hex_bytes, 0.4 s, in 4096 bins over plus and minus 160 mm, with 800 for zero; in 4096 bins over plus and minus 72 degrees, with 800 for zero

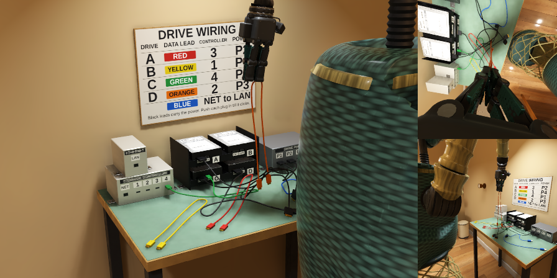R 109 238 1297, -13 99 -5, 35 0 -94, 3. Base. Camera 619, -1 30 95, 100 3 0

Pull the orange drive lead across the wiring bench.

75A84160482380A8E2FFE800800800
